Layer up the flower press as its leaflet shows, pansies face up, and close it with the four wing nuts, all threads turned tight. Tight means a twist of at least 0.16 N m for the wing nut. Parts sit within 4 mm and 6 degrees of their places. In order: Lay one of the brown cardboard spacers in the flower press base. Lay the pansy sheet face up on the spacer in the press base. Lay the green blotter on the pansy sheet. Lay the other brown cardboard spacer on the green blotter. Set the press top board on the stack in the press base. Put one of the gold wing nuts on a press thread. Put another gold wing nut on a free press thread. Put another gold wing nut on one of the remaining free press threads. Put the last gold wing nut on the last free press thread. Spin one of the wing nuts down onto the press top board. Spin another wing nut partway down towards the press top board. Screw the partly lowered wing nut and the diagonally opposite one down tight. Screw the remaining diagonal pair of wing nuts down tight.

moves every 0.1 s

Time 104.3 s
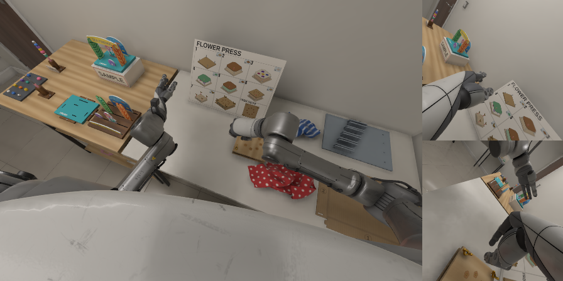C562 R526651337508596527407497538007t516534634i517567636m507547580r489543571e615614264 L471620372576523560563490423045t528406611i529347608m505342618r482350612e408638251

Lt502493493i499503503m500496496
Lt499504500i493524520m499520512r500507505
Lt497522499i489556529m499573519r502548520
Lt494541490i492583521m501606485r506595499
Lt494546485i497574507m503586456r507594459
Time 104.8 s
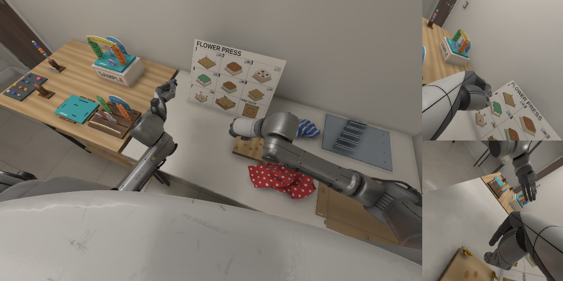C562 R526651337508596527407497538007t516534634i517567636m507547580r489543571e615614264 L471621372577523560563490423000t526418604i517399638m504412631r484400630e408638251

Lt496531484i501542499m503541453r506557447
Li501517497r502515465
Lt499506496i500504499m500502492
Lt500504498i500505499m500500495r500500493
Rt500503500i500503500m500500501 Li500505499m500500496
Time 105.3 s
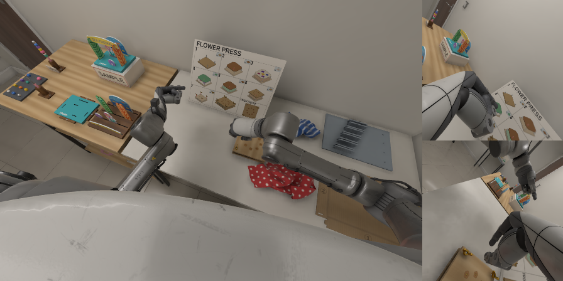C562 R526651337508596527407497538007t516534634i517567636m507547580r489543571e615614264 L471620372576523560563490423000t523451587i518444636m507453583r489457575e408638251

Rt503516498i499527501m499502518r500499507
Rt508544488i502558492m497529548r498509536
Rt512561472i508571479m495585548r494553558 Li500501500
Rt511551471i508557471m495614509r492601535
Rt507530478i509529479m501587482r493599500
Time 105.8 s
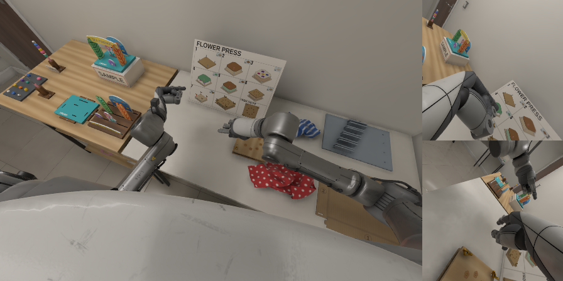C562 R526651337508596527407497538025t527592613i523641619m502625635r483593631e615614264 L471620372576523560563490423000t523452587i519449634m507453580r489457572e408638251

Rt503512489i506511490r498559479
Rt501504496i502499502m503507494
Rt499494501i494475519m500479515r501495504
Rt496477499i490440530m499426521r503452519
Rt494457490i492416521m501393487r506405499
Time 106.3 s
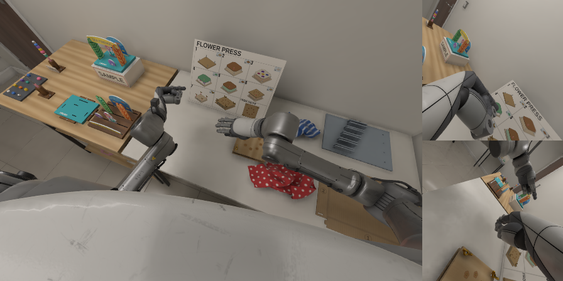C562 R526651337508596528407497538017t529597603i521626629m504635631r482637621e615614264 L471620372577523560563490423000t523452587i519448634m507453580r489457572e408638251

Rt494454485i498428506m503412455r507406458
Rt497469482m502458453r505444447
Rt500492485i501482497
Rt500498493i500495499m501498492r501498490
Rt500499497i500499500m501500494r500500493
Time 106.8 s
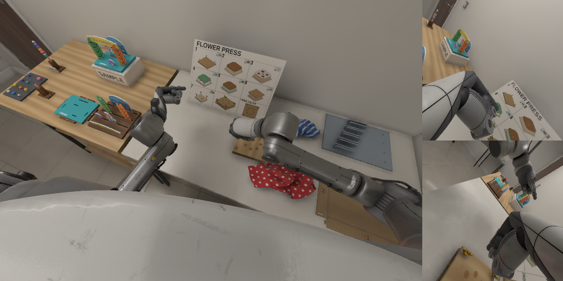C562 R526651337508596527407497538000t523549589i519554635m506547585r489543577e615614264 L471620372576523560563490423000t523452587i519448634m507453580r489457572e408638251

R500497499500501501500 L500497499501502502500
R500493499500503502500t500499499 L502492498503505505500
R501490498501505503500r500500499 L507488496507510512500
R503489498501506505500 L515486493511517520500
R506487496501509508500e500509480 L527489489514522525500e455474535
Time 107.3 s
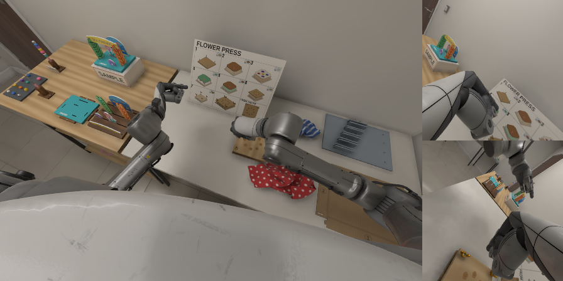C562 R527649337506596528410493542000t523548587i519551634m507547580r489543572e615615262 L473617371579528554555503417000t523452587i519448634m507453580r489457572e398633257

R509486495502512510500 L539495484515524527500e461473542
R514489493502514511500 L548503480514524527500
R519494491502516512500 L555509478514522525500
R524500489503517513500 L560516477513521523500e505489545
R527504487503517514500 L563521476511519521500e515492546
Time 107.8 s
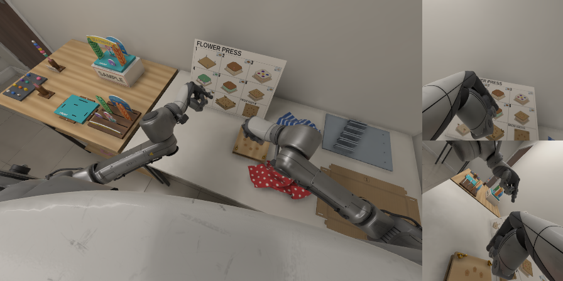C562 R534644334492595531428473564000t523548587i519551634m507547580r489543572e615622241 L500621360576557531503545411000t523452587i519448634m507453580r489457572e389624279

R528510487503517514500 L562526477510518520500e523496545
R528517488503516512500 L563529477510517519500e532499542
R527523488502515511500 L563533477509517518500e538500540
R524524489502513510500 L562536478509516518500e543500537
R520524491502512509500 L559541479509516517500e545500532
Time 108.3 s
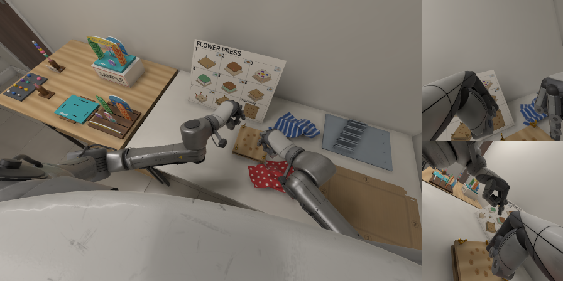C561 R547651329482591537454458578000t523548587i519551634m507547580r489543572e607627212 L528636350562574524465554423000t523452587i519448634m507453580r489457572e406624299

R515523493502510507500 L554545480509516517500e545499528
R509521495501508505500 L543547484508514515500e540499521
R505518496501506504500 L529545489506511513500
R503513498501504503500 L516537493504509510500
R500510498 L507525496503506506500
